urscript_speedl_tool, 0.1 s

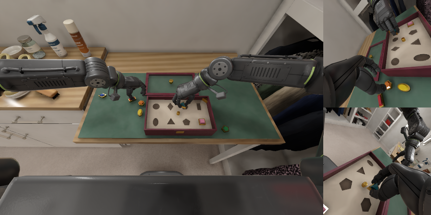R 87 428 289, -3 100 0, -99 -3 -12, 15, tips 12 22 104, 20 47 105, 5 53 105, -8 35 47, -18 35 43. L -105 425 333, 4 100 1, -80 3 -60, 34, tips 13 -16 105, 20 -63 106, 5 -63 105, -8 -33 55, -18 -33 50. Base. Head 0 57. Camera 538, 0 84 54, 100 0 0

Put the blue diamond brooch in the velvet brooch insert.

speedl(in_tool([0.068, 0.107, 0.033, 0.03, -0.04, -0.65]), a=5) # right
rq_move(253) # right
set_thumb([0.003, -0.016, 0.001]) # right
set_index([0.004, 0.013, 0.010]) # right
set_middle([0.000, 0.000, 0.000]) # right
set_ring([-0.009, 0.016, -0.015]) # right
set_little([0.000, 0.000, 0.000]) # right
speedl(in_tool([-0.236, 0.124, -0.005, -0.02, 0.04, -0.56]), a=5) # left
rq_move(148) # left
set_thumb([0.000, 0.000, 0.000]) # left
set_index([0.000, 0.000, 0.000]) # left
set_middle([0.000, 0.000, 0.000]) # left
set_ring([0.000, 0.000, 0.000]) # left
set_little([0.000, 0.000, 0.000]) # left
set_base([0.000, 0.000, 0.00])
set_head([0.00, 0.00])
